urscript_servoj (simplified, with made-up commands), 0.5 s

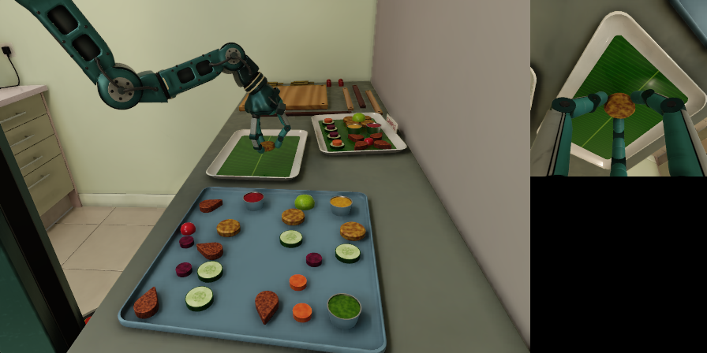R joints -6 18 85 -18 -66 -152, 554 17 65, 3 1 -100, -94 34 -3, 40, tips 0 -28 152, 25 15 152, -25 14 152. Torso joints 746. Base. Camera 287 -838 427, 25 85 -46, 95 -32 -6
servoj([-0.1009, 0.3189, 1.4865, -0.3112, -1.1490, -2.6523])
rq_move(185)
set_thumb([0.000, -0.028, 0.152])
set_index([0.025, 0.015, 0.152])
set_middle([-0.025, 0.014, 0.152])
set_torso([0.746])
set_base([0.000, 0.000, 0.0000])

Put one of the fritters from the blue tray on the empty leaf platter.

servoj([-0.3275, 0.5566, 1.0734, -0.3391, -0.9596, -2.5938])
rq_move(211)
set_thumb([0.000, -0.023, 0.151])
set_index([0.019, 0.011, 0.150])
set_middle([-0.018, 0.011, 0.150])
set_base([0.000, 0.000, 0.0003])
